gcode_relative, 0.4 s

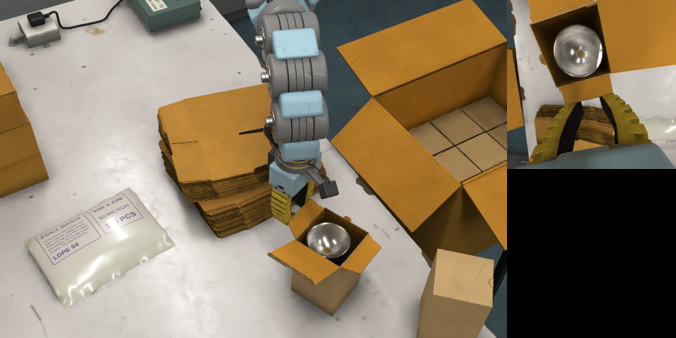R 498 180 173, 0 0 -100, 98 22 0, 31. Base. Camera 1044 735 1139, -43 -52 -74, -77 63 0

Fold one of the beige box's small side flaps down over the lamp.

G91 G1 X-7.7 Y34.8 Z13.5 A0.0 B0.0 C0.0 S30.1
